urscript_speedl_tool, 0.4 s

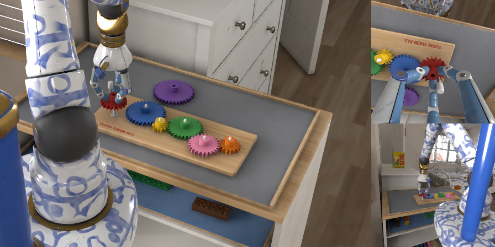R -135 878 1258, -1 100 -2, -72 1 70, 17, tips 0 -17 146, 13 9 146, -14 8 146. Base. Camera 963, 3 61 80, 100 -5 0

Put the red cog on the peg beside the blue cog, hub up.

speedl(in_tool([-0.001, 0.000, 0.024, 0.00, 0.00, 0.00]), a=5)
rq_move(251)
set_thumb([0.000, 0.000, 0.000])
set_index([0.000, 0.000, 0.000])
set_middle([0.000, 0.000, 0.000])
set_base([0.000, 0.000, 0.000])
